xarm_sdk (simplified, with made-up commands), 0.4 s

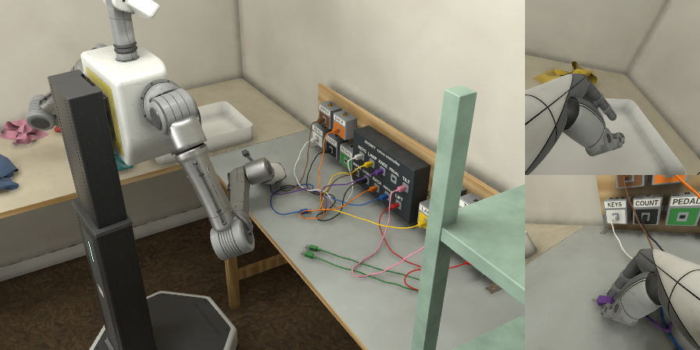R 476 -33 816, 1 65 -76, 100 -1 0, 3, tips 16 36 135, 17 64 136, 7 47 80, -11 43 71. L 381 421 981, 83 -22 -51, -26 -97 0, 13, tips 15 -30 134, 16 -71 135, 7 -47 80, -11 -43 71. Base. Camera -466 -1555 1916, 45 73 -52, 84 -54 -4
right.set_servo_cartesian([475.9, -33.5, 816.0, 180.0, -40.3, 89.2])
right.set_gripper_position(26)
right.move_thumb(16.1, 36.0, 134.8)
right.move_index(16.8, 64.0, 136.1)
right.move_middle(7.1, 46.7, 79.6)
right.move_ring(-10.6, 43.4, 71.1)
left.set_servo_cartesian([380.5, 421.3, 980.8, -179.9, -59.6, -15.0])
left.set_gripper_position(104)
left.move_thumb(15.2, -30.1, 133.9)
left.move_index(16.4, -71.2, 135.3)
left.move_middle(7.0, -46.9, 79.7)
left.move_ring(-11.1, -43.4, 71.4)
base.move(0.0, 0.0, 0.0)

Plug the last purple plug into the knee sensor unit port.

right.set_servo_cartesian([476.2, -33.3, 815.2, 179.9, -40.3, 89.3])
right.set_gripper_position(0)
right.move_thumb(20.2, 70.3, 118.7)
right.move_index(23.5, 30.2, 118.9)
right.move_middle(7.1, 46.8, 76.0)
right.move_ring(-10.6, 43.4, 68.1)
left.set_servo_cartesian([380.9, 421.6, 980.5, -179.9, -59.7, -15.0])
left.set_gripper_position(106)
left.move_thumb(15.5, -30.0, 133.9)
left.move_index(16.7, -70.6, 135.1)
left.move_middle(6.2, -47.1, 79.8)
left.move_ring(-11.1, -43.1, 70.8)
